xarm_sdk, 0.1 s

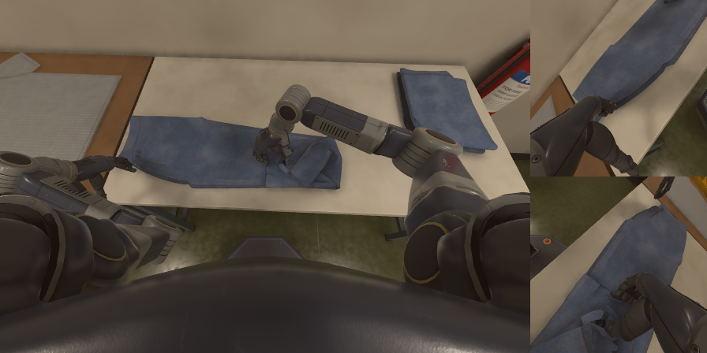R 420 -28 869, -1 -34 -94, 4 94 -34, 47, tips 15 16 124, 21 78 125, 4 78 125, -13 78 122, -27 80 109. L 327 460 879, -14 5 -99, -91 38 15, 96, tips 15 12 123, 21 -106 124, 4 -106 125, -13 -107 122, -28 -104 102. Base. Head 0 66. Camera 93 1 1459, 40 0 -91, 0 -100 0
right.set_servo_cartesian([420.3, -28.2, 869.1, -160.1, 0.1, 177.4])
right.set_gripper_position(416)
right.move_thumb(15.4, 15.9, 124.4)
right.move_index(20.7, 77.6, 125.3)
right.move_middle(4.0, 78.2, 124.9)
right.move_ring(-12.8, 78.1, 121.7)
right.move_little(-27.3, 79.9, 109.5)
left.set_servo_cartesian([326.6, 460.2, 878.5, 171.1, -0.3, -112.3])
left.set_gripper_position(850)
left.move_thumb(15.2, 12.2, 123.0)
left.move_index(21.0, -106.2, 124.0)
left.move_middle(4.1, -106.3, 125.3)
left.move_ring(-12.5, -106.6, 121.7)
left.move_little(-27.9, -104.4, 102.2)
base.move(0.0, 0.0, 0.0)
head.move(0.0, 66.0)

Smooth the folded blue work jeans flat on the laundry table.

right.set_servo_cartesian([419.7, -26.0, 868.6, -160.5, 0.0, 177.4])
right.move_thumb(15.2, 15.9, 124.4)
right.move_index(20.7, 77.5, 125.4)
right.move_ring(-12.9, 77.8, 121.6)
right.move_little(-27.2, 80.1, 109.4)
left.set_servo_cartesian([326.6, 460.2, 878.6, 171.1, -0.3, -112.3])
left.move_thumb(15.5, 12.5, 122.7)
left.move_index(20.9, -106.2, 124.2)
left.move_middle(4.1, -105.8, 125.9)
left.move_ring(-12.6, -106.7, 122.0)
left.move_little(-27.8, -104.6, 102.3)
base.move(-0.1, 0.0, 0.0)
